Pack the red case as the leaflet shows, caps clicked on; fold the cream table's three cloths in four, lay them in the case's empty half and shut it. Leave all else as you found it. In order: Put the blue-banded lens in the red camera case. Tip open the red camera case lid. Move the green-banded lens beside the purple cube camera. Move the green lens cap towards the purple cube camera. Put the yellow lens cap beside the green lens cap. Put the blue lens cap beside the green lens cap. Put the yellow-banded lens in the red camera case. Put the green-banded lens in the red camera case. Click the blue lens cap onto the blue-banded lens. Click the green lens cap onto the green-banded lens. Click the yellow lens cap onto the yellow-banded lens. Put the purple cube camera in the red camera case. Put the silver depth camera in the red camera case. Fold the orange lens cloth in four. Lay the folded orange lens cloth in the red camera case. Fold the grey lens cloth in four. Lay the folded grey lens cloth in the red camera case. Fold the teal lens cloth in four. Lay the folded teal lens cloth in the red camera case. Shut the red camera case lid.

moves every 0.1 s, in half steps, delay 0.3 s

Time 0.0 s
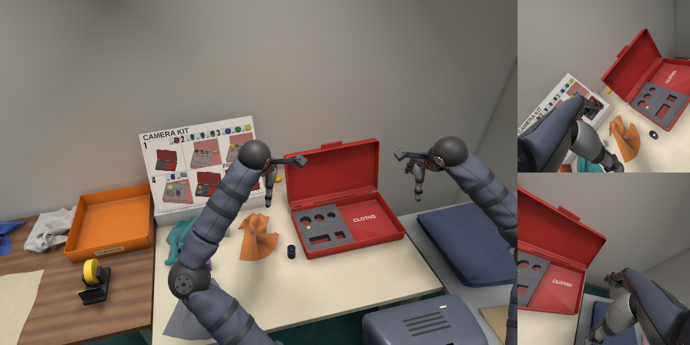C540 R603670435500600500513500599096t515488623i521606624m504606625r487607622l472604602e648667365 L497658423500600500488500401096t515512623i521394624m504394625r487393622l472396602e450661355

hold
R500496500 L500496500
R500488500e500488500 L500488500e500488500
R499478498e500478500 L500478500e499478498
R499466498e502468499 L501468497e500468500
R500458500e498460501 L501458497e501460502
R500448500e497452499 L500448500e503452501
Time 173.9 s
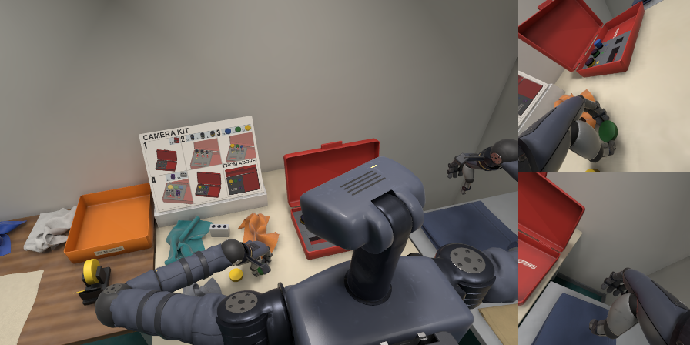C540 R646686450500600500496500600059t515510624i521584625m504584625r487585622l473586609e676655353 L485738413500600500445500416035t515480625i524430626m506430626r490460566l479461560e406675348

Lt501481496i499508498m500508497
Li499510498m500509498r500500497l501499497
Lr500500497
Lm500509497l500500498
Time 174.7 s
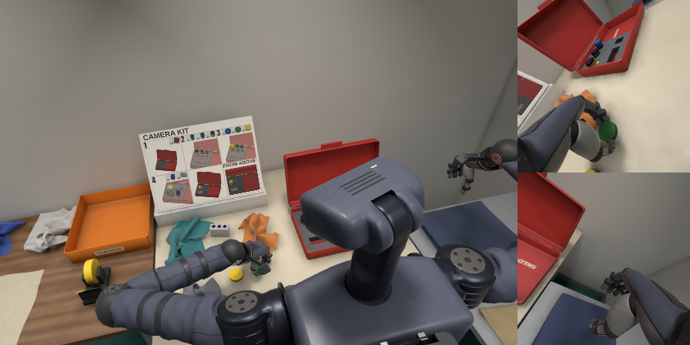C540 R646686450500600500496500600059t515510624i521584625m504584625r487585622l473586609e676655353 L485738413500600500445500416032t515478624i524430625m506431625r490460561l479460555e406675348

L500496500r500499498l500499498
L500476500
L500452500
L501430502r499499499l500499499
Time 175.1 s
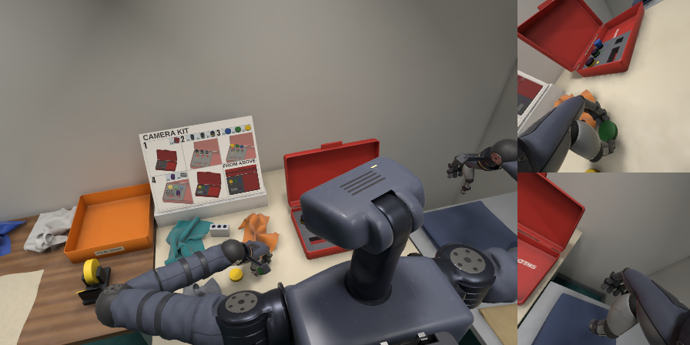C540 R646686451500600500496500600059t515510624i521584625m504584625r487585622l473586609e676655353 L485738413500600500445500416032t515478624i524431625m506431625r490459557l478459552e406675348

L506420506500498500500
L526430523500492500500
L544452540500486500500e526490574
L559476555498482501500e539502595
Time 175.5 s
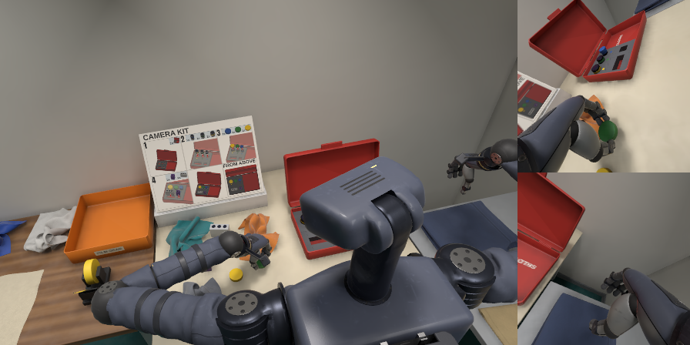C540 R646686450500600500496500600059t515510624i521584625m504584625r487585622l473586609e676655353 L486725413501600500446500416032t515478624i524431625m506431625r490458556l478458551e405670348

L566490560498480501500
L569498561500480500500
L567498562503480501500
L566498560503480501500
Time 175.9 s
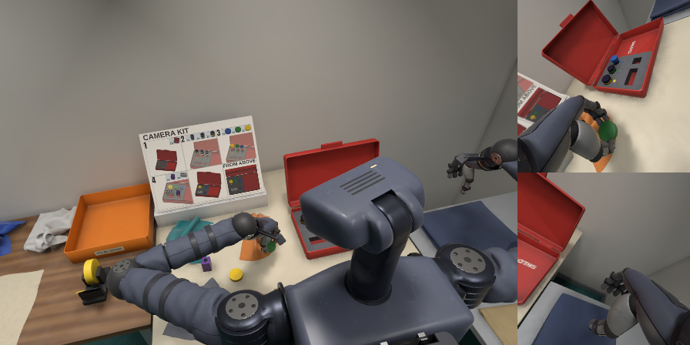C540 R646686451500600500496500600059t515510624i521584625m504584625r487585622l473586609e676654353 L497718424500600499457499410032t515478624i524431625m506431625r490458556l478458551e413671367

L568496559500480500500
L569498561500480500500e579502571
L569498561502480499500
L566498560503480501500
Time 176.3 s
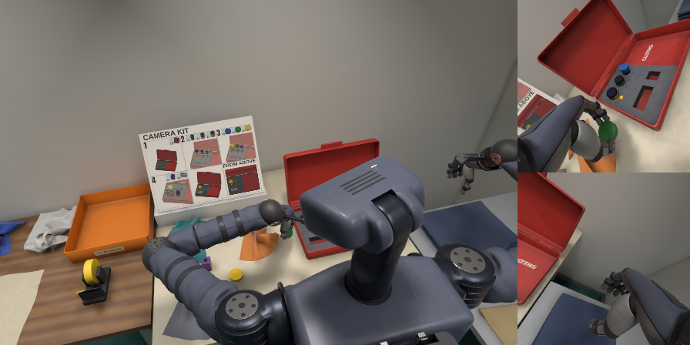C540 R646686450500600500496500600059t515510624i521584625m504584625r487585622l473586609e676654353 L512718437500600499471499404032t515478624i524431625m506431625r490458556l478458551e429674384

L566496560501480502500
L566496560500480500500
L565500558502480499500
L558518553502482499500e580502527
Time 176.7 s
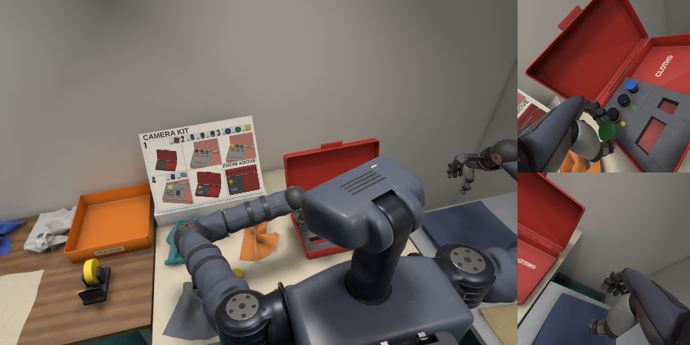C540 R646686450500600500496500600059t515510624i521584625m504584625r487585622l473586609e676654353 L526717450500600499486499401032t515478624i524431625m506431625r490458556l478458551e447674397

L548534542502486499500e569510518
L526540523503492501500e540516506
L506536506e513516500
L498522501
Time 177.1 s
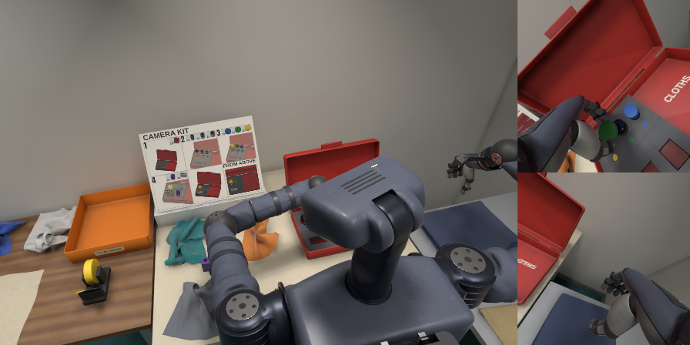C540 R647686451500600500496500600059t515510624i521584625m504584625r487585622l473586609e676654353 L539721461500600499499499400032t515478624i524431625m506431625r490458556l478458551e464675403

hold
hold
L499500498
hold
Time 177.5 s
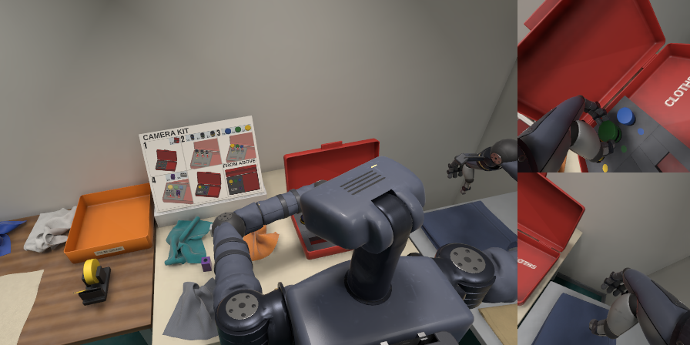C540 R646686450500600500496500600059t515510624i521584625m504584625r487585622l473586609e676654353 L540726462500600500500500400032t515478624i524431625m506431625r490458556l478458551e466677403

L499502498t503482496m500508498r500499500
L499504498
L499506498
L500506500
L500506500
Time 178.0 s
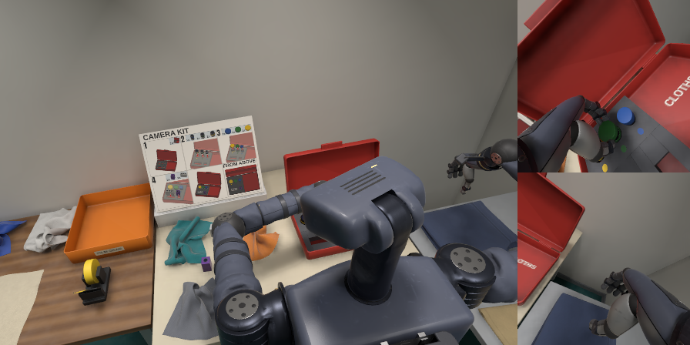C540 R646686451500600500496500600059t515510624i521584625m504584625r487585622l473586609e676654353 L540726462500600500500500400032t515478624i524431625m506431625r490458556l478458551e466678403

L500504500
L500504500
L500506500
L500506500
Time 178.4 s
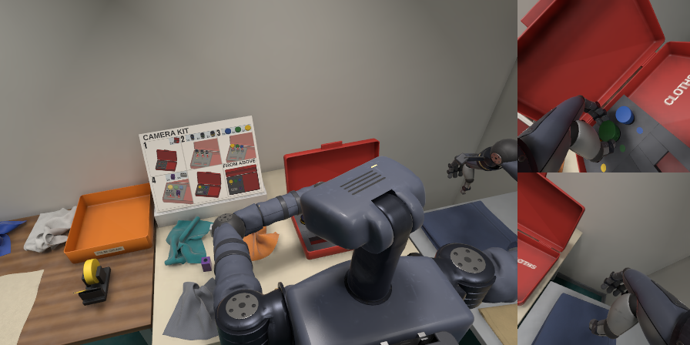C540 R646686451500600500496500600059t515510624i521584625m504584625r487585622l473586609e676654353 L540727462500600500500500400032t516478624i524430625m506431625r490457556l478458551e466678403

L499506498
hold
hold
L500500500
